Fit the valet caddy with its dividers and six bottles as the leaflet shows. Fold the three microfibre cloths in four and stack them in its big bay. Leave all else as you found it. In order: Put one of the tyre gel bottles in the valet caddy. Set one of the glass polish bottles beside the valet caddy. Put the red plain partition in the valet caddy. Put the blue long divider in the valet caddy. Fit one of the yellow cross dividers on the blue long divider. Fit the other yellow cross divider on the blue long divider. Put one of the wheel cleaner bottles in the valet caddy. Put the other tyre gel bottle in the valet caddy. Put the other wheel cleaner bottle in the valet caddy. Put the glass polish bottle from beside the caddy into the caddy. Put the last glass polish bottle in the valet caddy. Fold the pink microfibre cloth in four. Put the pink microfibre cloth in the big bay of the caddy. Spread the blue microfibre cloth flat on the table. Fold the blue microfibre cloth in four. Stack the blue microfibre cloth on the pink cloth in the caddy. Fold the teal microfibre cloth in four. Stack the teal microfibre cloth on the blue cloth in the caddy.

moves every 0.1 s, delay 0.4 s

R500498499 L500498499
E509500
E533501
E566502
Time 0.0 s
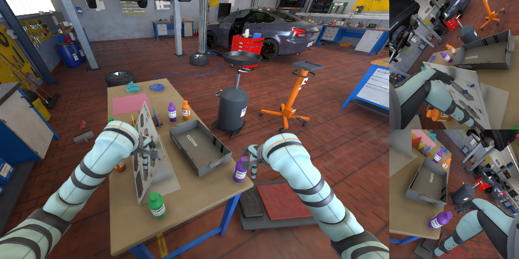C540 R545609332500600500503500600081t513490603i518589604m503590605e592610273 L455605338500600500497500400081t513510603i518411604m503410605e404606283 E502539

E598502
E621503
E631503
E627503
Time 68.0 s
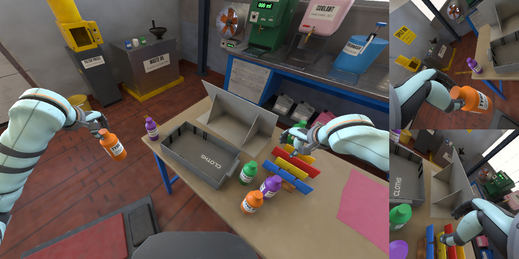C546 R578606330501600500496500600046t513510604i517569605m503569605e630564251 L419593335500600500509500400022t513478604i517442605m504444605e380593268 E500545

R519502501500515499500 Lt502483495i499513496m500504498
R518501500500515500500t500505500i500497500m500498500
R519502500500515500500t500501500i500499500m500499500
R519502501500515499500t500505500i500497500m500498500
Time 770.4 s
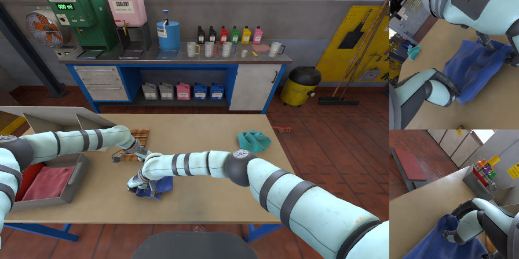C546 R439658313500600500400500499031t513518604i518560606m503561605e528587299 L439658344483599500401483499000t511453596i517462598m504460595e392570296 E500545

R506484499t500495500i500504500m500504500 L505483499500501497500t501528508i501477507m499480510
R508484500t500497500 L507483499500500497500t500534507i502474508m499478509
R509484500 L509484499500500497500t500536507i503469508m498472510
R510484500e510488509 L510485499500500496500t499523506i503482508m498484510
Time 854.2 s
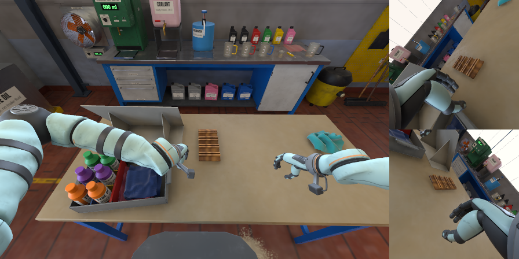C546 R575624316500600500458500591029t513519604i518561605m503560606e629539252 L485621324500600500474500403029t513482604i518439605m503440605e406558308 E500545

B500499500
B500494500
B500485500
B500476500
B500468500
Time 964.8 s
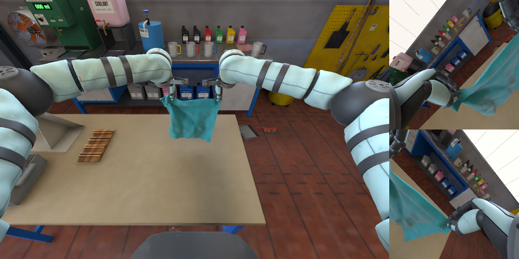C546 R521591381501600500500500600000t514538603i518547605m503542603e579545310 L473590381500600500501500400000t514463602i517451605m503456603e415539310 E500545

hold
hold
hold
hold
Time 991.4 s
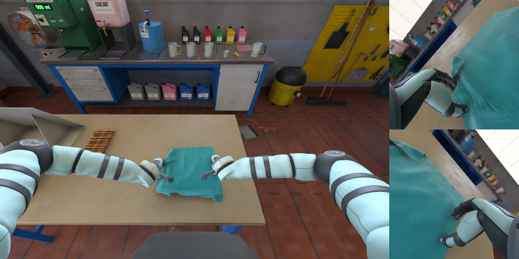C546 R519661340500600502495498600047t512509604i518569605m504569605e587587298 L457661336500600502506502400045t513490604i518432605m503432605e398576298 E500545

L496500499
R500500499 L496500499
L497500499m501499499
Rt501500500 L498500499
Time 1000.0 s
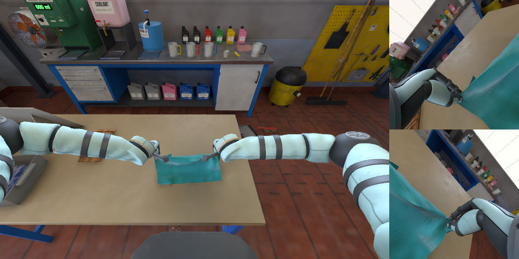C546 R520637345500600500496500600000t514538602i518547605m503541602e591572302 L455637342500600500504500400000t512469605i518457606m504459605e393558299 E500545

R502483507 L502483509500501501500
R502483508500501500500 L502484509
R502484507 L502484510501501500500
R502485506501501500500 L502485509
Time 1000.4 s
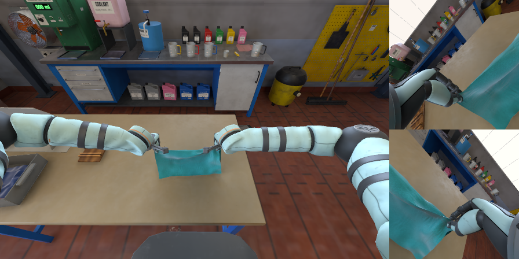C546 R521630347500600500497500600000t514538602i518547605m503541602e591568303 L456629346500600500503500400000t512469605i518457606m504459605e393553300 E500545

R502487505501502500500 L501487507500501500500
R502489505 L501490505500501500500
R501491503 L501492503
L501495501
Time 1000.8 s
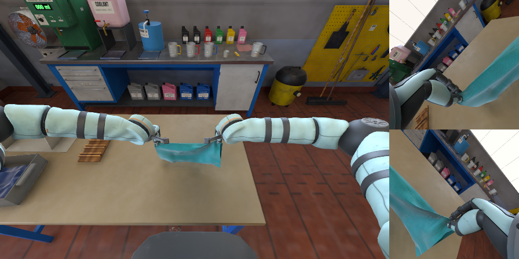C546 R522622351500600499498501600000t514538602i518547605m503541602e592563304 L457622351500600500502500400000t512469605i518457606m504459605e394548301 E500545

hold
L500499499
hold
hold
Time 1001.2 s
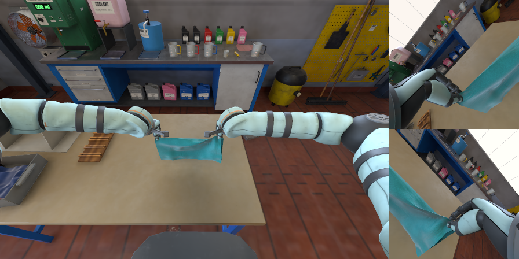C546 R522619353500600500500500600000t514538602i518547605m503541602e592561304 L458618353500600500501500400000t512469605i518457606m504459605e394546301 E500545

hold
hold
hold
hold
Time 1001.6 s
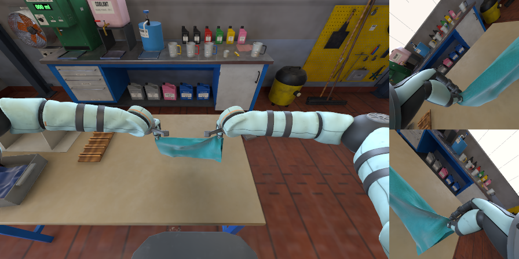C546 R522618354500600500500500600000t514538602i518547605m503541602e592561304 L458618353500600500501500400000t512469605i518457606m504459605e394546301 E500545

hold
hold
hold
hold
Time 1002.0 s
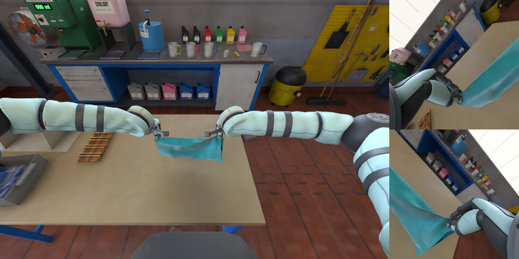C546 R522618353500600500500500600000t514538602i518547605m503541602e592561304 L458618353500600500501500400000t512469605i518457606m504459605e394546301 E500545

hold
hold
hold
hold
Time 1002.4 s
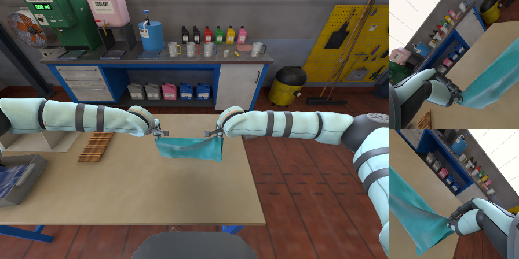C546 R522619353500600500500500600000t514538602i518547605m503541602e592561304 L458618353500600500501500400000t512469605i518457606m504459605e394546301 E500545

hold
hold
hold
hold
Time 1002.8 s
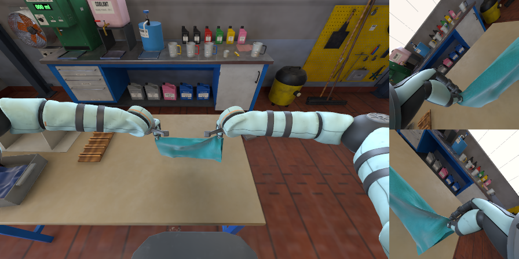C546 R522619353500600500500500600000t514538602i518547605m503541602e592561304 L458618353500600500501500400000t512469605i518457606m504459605e394546301 E500545

hold
hold
hold
R500492511 L500493510
R500488523 L500489522500501499500e508494505
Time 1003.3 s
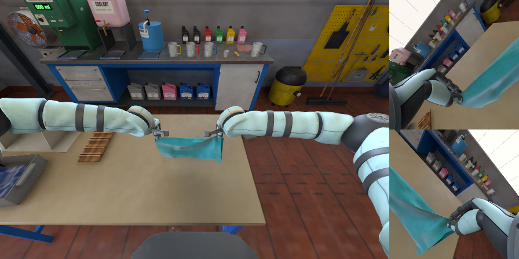C546 R522619353500600500500500600000t514538602i518547605m503541602e592561304 L458618353500600500501500400000t512469605i518457606m504459605e394546301 E500545

R500493529 L500493528
R500499529 L500499529500500500500
R501503521 L500503521
R500506508 L501506508
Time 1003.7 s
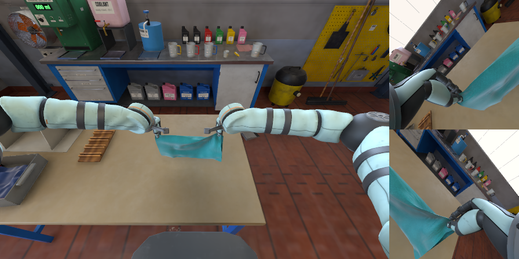C546 R522617357500600500500500600000t514538602i518547605m503541602e591560305 L458617357500600500500500400000t512469605i518457606m504459605e395546301 E500545

R500511483e504504497 L500511483
R500517460 L500517460
R500522451502500500500 L500523451503500500500
R500528452504500500500 L500528452504500500500
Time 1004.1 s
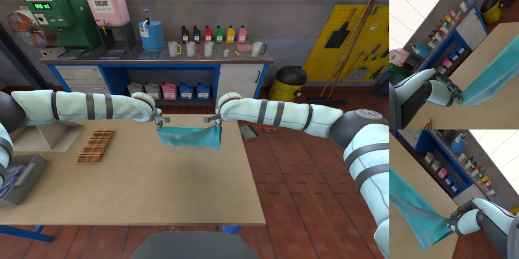C547 R522618368500600500500500600000t514538602i518547605m503541602e586561306 L457618367500600499500499400000t512469605i518457606m504459605e400546303 E500545

R500531456505500500500 L500530456505500500500
R500532459505500500500 L500532459506500500500e495529493
R500532462506500500500 L501532462506500500500
R500530464507500500500e501530486 L500530464506500500500
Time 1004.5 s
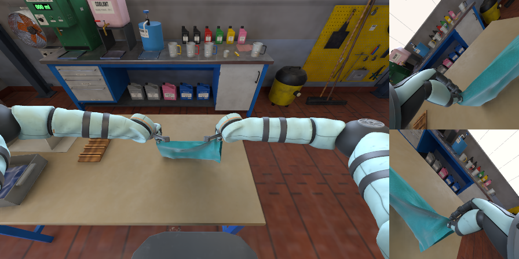C546 R522627352500600503500497600000t514538602i518547605m503541602e591565304 L458627352500600503500503400000t512469605i518457606m504459605e395551302 E500545

R500528466507500500500e500528486 L500528466507500500500
R500526468506500500500e499528484 L500526469507500500500
R500522472506500500500e499526484 L500522472507500500500
R500519475507500500500e498523485 L500519474506500500500
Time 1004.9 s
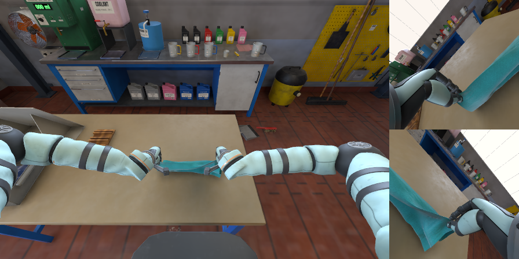C546 R522641335500599512500488599000t514538602i518547605m503541602e594578298 L458641334500599512500512401000t512468605i518457606m504459605e392564298 E500545

R501516477507500500500 L500516477506500500500
R501512479506500500500 L500513479507500500500
R500509481505500500500 L500509481505500500500
R500506483503500500500 L500506483503500500500
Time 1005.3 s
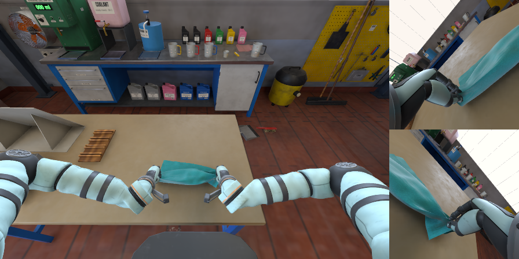C546 R522653321500597523500477597000t514538602i518547605m503541602e593593290 L458653321500597523500523403000t512467605i518458605m504459605e391581291 E500545

R500503487 L500503487
R500501492e499502498 L500501492e501502499
Re499500501
R501500499
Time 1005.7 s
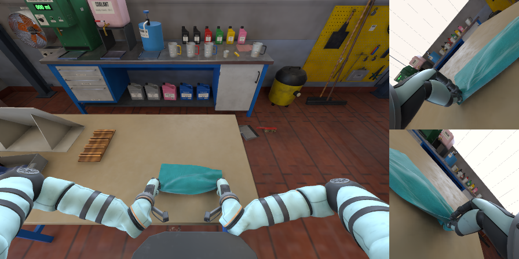C546 R522658314500595530500470595000t514538602i518547605m503541602e593599285 L458658314500595530500530405000t512467605i518458605m504459605e391589286 E500545

L500499499
R500498499
hold
hold
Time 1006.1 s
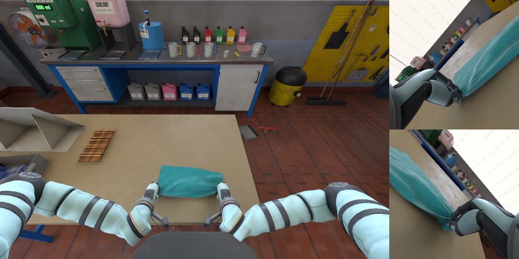C546 R522659311500595530500470595000t514538602i518547605m503541602e593601283 L458659311500595531500531405000t512467605i518458605m504459605e392591285 E500545

hold
R500492504499500500500 L501491505498500501500
R500483510497500499500 L501483511496500501500
R501475516495500499500e504481515 L500475517494500500500e496474514
R501468521493500500500e505474519 L500468522492500500500e496465518
R500461525491500500500e505470520 L501461525491500500500e496459517
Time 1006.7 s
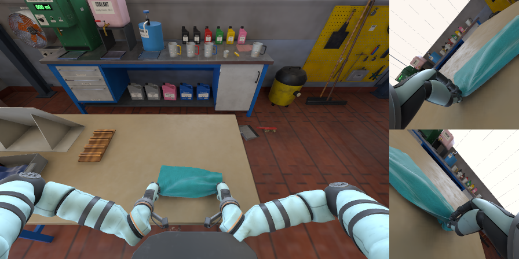C546 R522658311500595530500470595000t514538602i518547605m503541602e593601283 L458659311500595531500531405000t512467605i518458605m504459605e392591285 E500545

R500458527491500500500e504466520 L501458527491500500500e496456516
R500457529491500500500e502463520 L500458529491500501500e498454514
R500457531491501500500t504529481e501462519 L500458531491500501500e500455511
R500460534491501500500e499464517 L501460534491500500500e502459509
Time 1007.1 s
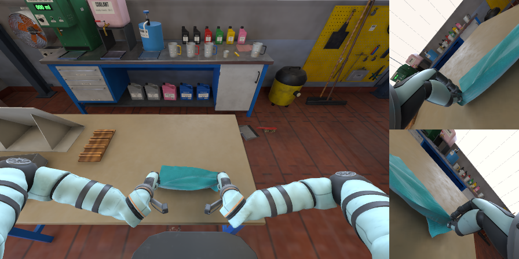C546 R522648318500597523500477597000t514538602i518547605m503541602e595593289 L458649318500598522500522402000t512467605i518458605m504459605e390580290 E500545

R500463537492500500500e497467515 L501463537492500500500e505464507
R500467540 L500467541495500500500
R500472543499500500500 L500472544
R501479546 L501479546
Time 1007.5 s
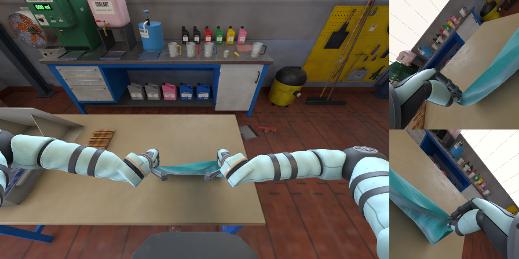C546 R522631331500600509500491600000t514539602i518547605m503541602e596578297 L458631331499600508500508400000t512467605i518458605m504459605e389561296 E500545

R501486548 L500485548
R500492549 L500492549
R500495549 L500496549
R501498547 L500499546
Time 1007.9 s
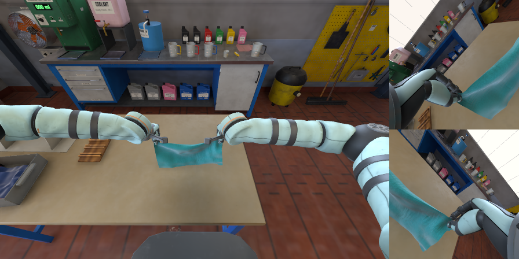C546 R522616349501600501500499600000t514539602i518548605m503541602e593566303 L458617349499600499500499400000t511467604i518458605m504459605e392548299 E500545

R501501543 L500501543e526508513
R501503536 L500503536e526509512
R501505529 L500505529e523512509
R501508518 L500508518501500500500e518512506
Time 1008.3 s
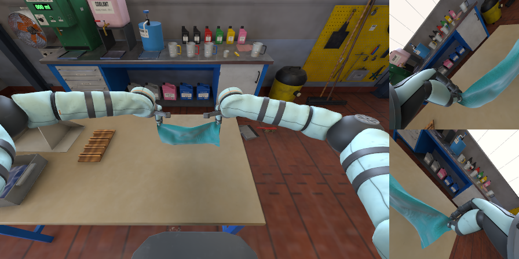C546 R522612371500600500500500600000t514539602i518548605m503541602e585564307 L458613371499600499500499400000t511467604i518458605m504459605e400549304 E500545

R500511506 L499512506
R500518486 L500518486
R501525468 L499525467
R501526458 L500526458
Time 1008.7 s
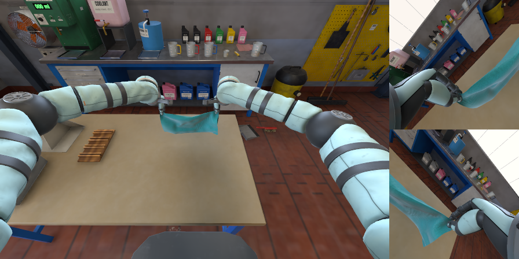C547 R522613388500600500500500600000t514539602i518548605m503541602e575564310 L458614388500600499500499400000t511467604i518458605m504459605e411552309 E500545

R500526454e522515488 L500526454
R500525453501500500500e521515487 L500524452502500500500
R501523452503500500500e520517485 L499522452503500500500
R500521452504500500500e518519484 L499520452504500500500
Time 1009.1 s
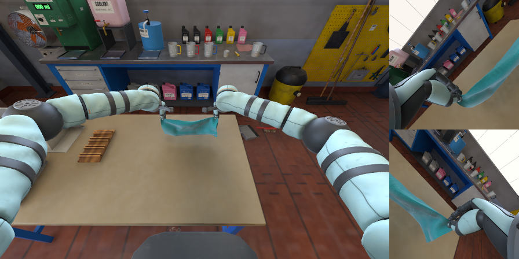C547 R522622384500600501500499600000t514539602i518548605m503541602e577569308 L458622384500600500500500400000t511467604i518458605m504459605e409556308 E500545

R500520452504500500500e514520484 L500520452504500500500
R500520453505500500500e512522483 L500520454505500500500
R500519455506500500500e509523482 L500519455506500500500
R500520457506500500500e507524481 L500519457506500500500
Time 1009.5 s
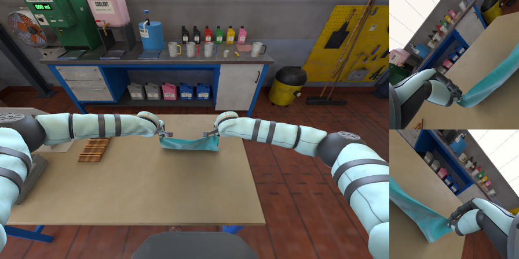C546 R522633364500600504500496600000t514539602i518548605m503541602e587576303 L458633364500600503500503400000t511467604i518458605m504459605e399561303 E500545

R500520459506500500500 L500519459506500500500
R500519462506500500500 L500519462506500500500e497526485
R500518464506500500500 L500519464506500500500e498525485
R500517467506500500500 L500517467506500500500e499524485
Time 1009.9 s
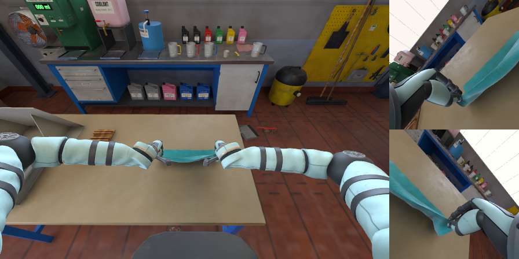C546 R522642344500599513500487599000t514539602i518548605m503541602e593586295 L458642344500599512500512401000t511467605i518459605m504459605e392571296 E500545

R500515471505500500500 L500515470505500500500
R500513474504500500500 L500512474504500500500
R500510477504500500500e499512487 L500509477504500500500
R500507481504500499500e499509490 L500507481504500500500
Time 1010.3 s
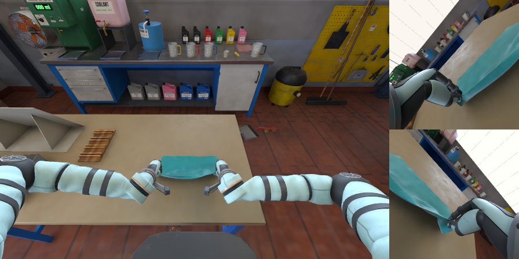C546 R522652326500597523500477597000t514539602i518547605m503541602e595599283 L458652325500597523500523403000t511467605i518459605m504459605e390585287 E500545

R500504485e499507491 L500505485503500500500
R500502490501500500500 L500502490
R501501495 L500501495
hold
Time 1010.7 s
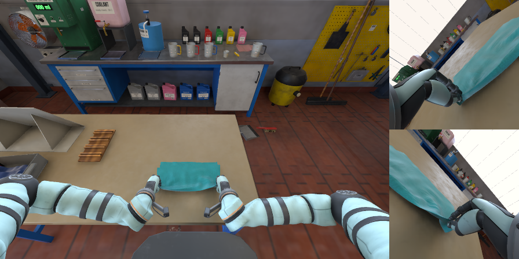C546 R522657316500596529500471596000t514539602i518547605m503541602e595604278 L458657316500596529500529404000t511467605i518459605m504459605e389591282 E500545

R500499499
L501498499
hold
hold
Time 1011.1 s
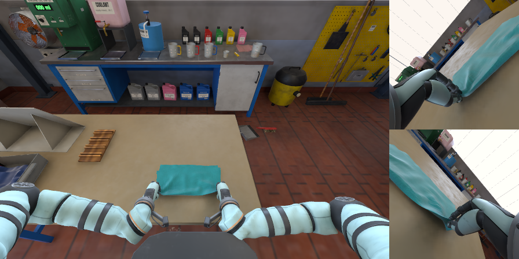C546 R522659312500595532500468595000t514539602i518547605m503541602e595606276 L458659312500595531500531405000t511467605i518459605m504459605e389594280 E500545

R501499498m501494497 L500499498t507463478i496525485m500512493
R501499497t502521488i499481491m501497499 L500499497t505470485i497519490m500509495
R500498496t500504498i500493497m501504501 L500498496t502489496i499503498m499498499
R500498496t499492502i500501500m500507503 L500498496t501498499i499497500m499496500
R500499496t499485502i500507500m500514503 L500498496t501505500i499489500m499490500
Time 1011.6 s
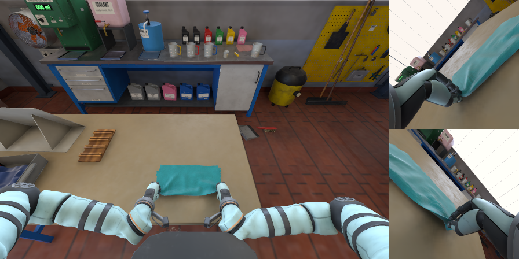C546 R522659312500595531500469595000t514539602i518547605m503541602e595606275 L458659312500595531500531405000t511467605i518459605m504459605e390594279 E500545

R500499495t498488502i500502500m500508502 L500498495t502502500i500494500m500496500
R500498495499500501500t499489501i500507500m500509501 L500498495t501507500i500490499m500492500
R500498495t500497500i500502500m500502500 L500498495499500501500t500503500i500497500m500498500
R500498495499500500500t500494500i500507500m500506500 L501498495498500501500t500508500i500494500m500493500
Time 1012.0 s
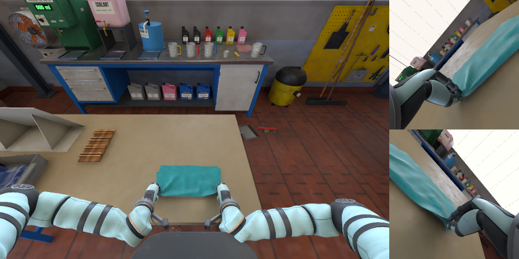C546 R522659310500595531500469595000t514535603i518549605m503546604e595606275 L458659310500595531500531405000t511467604i518456605m503455605e389595279 E500545

R500498496498500500500t500498500i500502500m500501500 L501499496t500503500i500498500m500498500
R500498496t500493500i500507500m500506500 L500499496499500500500t500508500i500493500m500493500
R501499496499500500500t500498500i500502500m500502500 L500498496t500502500i500498500m500498500e500498502
R500499497t500493500i500507500m500507500 L500498496499500500500t500507500i500493500m500493500
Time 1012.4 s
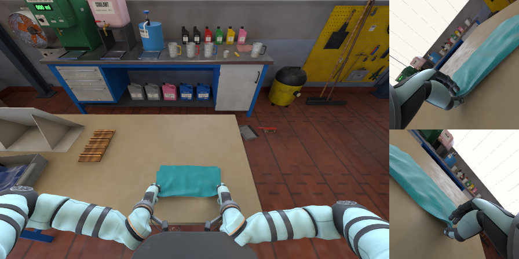C546 R522659309500595530500470595018t512524604i518554605m503555605e595607273 L458659308499595530500530405012t513473604i518447605m503448605e389595278 E500545

R500498497t500494500i500506500m500506500 Lt500509500i500492500m500492500
Lt500508500m500492500
hold
hold
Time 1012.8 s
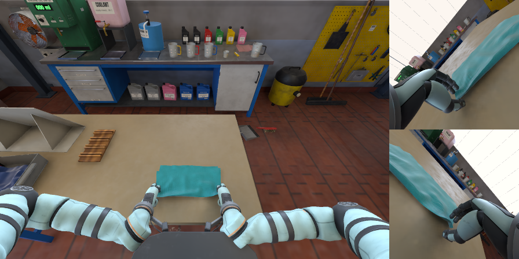C546 R522659307500596528500472596029t512519604i518560605m503560605e596607273 L458659307499596528500528404024t512479604i518442605m503442605e389595278 E500545

hold
hold
hold
R500498496498500500500t500498500i500502500m500502500 L500498496498500499500t500502500i500498500m500498500
R500497493496500500500t500497500 L500497493496499499500t500503500i500497500
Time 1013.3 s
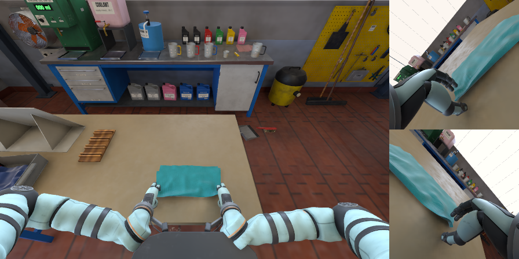C546 R522659307500596528500472596040t512514604i518566605m503565605e596607272 L458659307499596528500528404040t512487604i518434605m503434605e389595278 E500545

R500496491495500499500t500495500i500505500m500505500e501500501 L500496491495499500500t500505500i500495500m500495500
R500495491494500499500t501498500i500502500m500502500 L500495490495500500500t500502500i500498500m500498500
R500492493493500500500t501494500i500505500m500506500 L500492492494500500500t500505500i500495500m500495500
R500488495493500500500t500498500i500502500m500502500 L500488495493500500500t501502500i500498500m500498500
R500486497494500500500t500494500i500506500m500506500 L500486497493500500500t501506500i500495500m500495500
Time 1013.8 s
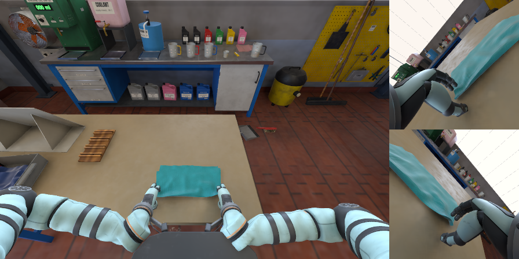C546 R522658305500597524500476597043t512512604i518567605m503567605e596607272 L458658305500597524501524403044t512489604i518432605m503432605e388595278 E500545

R500486498494500500500i500504500 L500486498493500500500i500496500e497489507
R501487500494501500500 L500486500494500500500e498488509
R500487502494500500500 L501487502494500500500
R500488503495500500500 L501488503495500500500t500501500
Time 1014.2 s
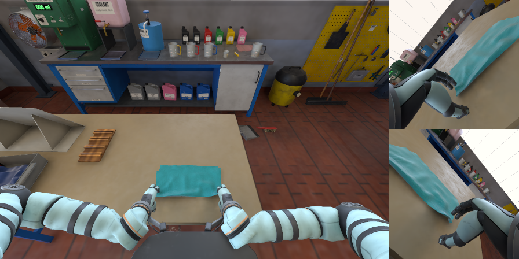C546 R522654302500599513500487599053t513507604i518572605m503572606e597607272 L458654302500599513501513401053t513493604i518428605m503428605e386592278 E500545

R500489502496500500500e500494507 L500489503496500500500
R500491501497500500500e500495506 L500491501496500500500
R500493501497500500500 L500493500497500500500
L500496500
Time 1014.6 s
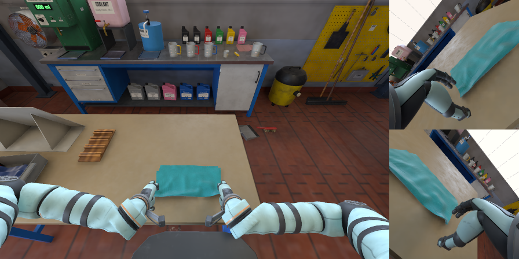C546 R522649302500600505500495600059t513504604i518575605m503576605e597606273 L458649302500600505501505400059t513497604i518425605m503425605e386588281 E500545

hold
hold
R500498502500496500500 L501498503500504500500t500499500i500501500
R499497506500492500500t500501500 L502497506500508500500t500497500i500502500m500502500
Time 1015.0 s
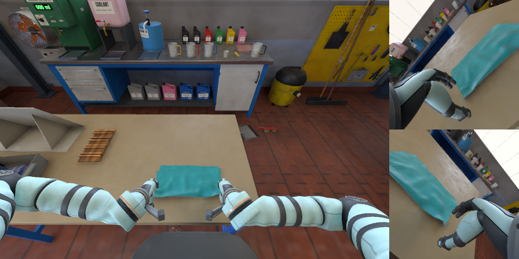C546 R522646303500600500500500600059t513504604i518575605m503576605e597604275 L458646303500600500501500400060t513497604i518425605m503425605e385585282 E500545

R499497510500489500500i500499500m500499500 L502496509500511500500t500493500i500505500
R499496512500487500500t500502500i500498500m500498500 L502496512501514500500t500498500i500503500
R499496513500485500500t500506500i500497500 L503496514501515500500t500494500i500504500m500502500
R499496513500484500500t500502500i500498500m500498500 L503495513500516500500t500486499i500509500m500506500
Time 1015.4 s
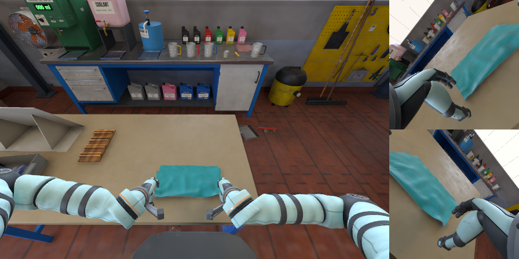C546 R522646305500600500494500600059t513504604i518575605m503576605e598602278 L458646305500600499495499400058t513496604i518425605m503425605e384582284 E500545

R499496513500484501500t500505500i500497500e509475513 L503495513500516500500t500499500i500501500m500501500e498477507
R499496513500484501500t500499500i500499500m500498500 L503496514500516500500t500492500i500507500m500504500
R499496514500484500500t500499500 L503496514500516500500t500504500i500499500
R498496513500484500500t500499500i500499500m500498500 L503496513500516500500t500501500i500501500
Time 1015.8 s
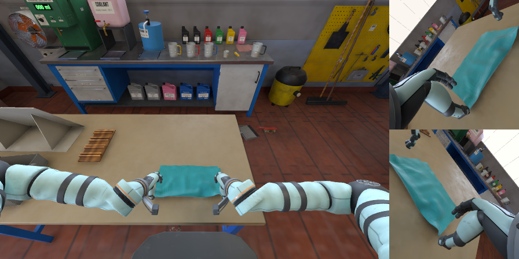C546 R521645310501600500475501597054t513507604i518573605m503574606e601595282 L459645310500600500475500403050t513491604i518430605m503428605e383576285 E500545

R498497513500484501500 L503497513500516500500m500503500
R498498513500484501500i499500500 L503498513500516499500t500499500i500502500
R499499513500484500500t500506500i500497500m500498500 L503499513500516499500t500496500i500503500m500501500
R498500513500484500500t500502500i500498500 L504500513500515500500t501487498i500508499m500503499
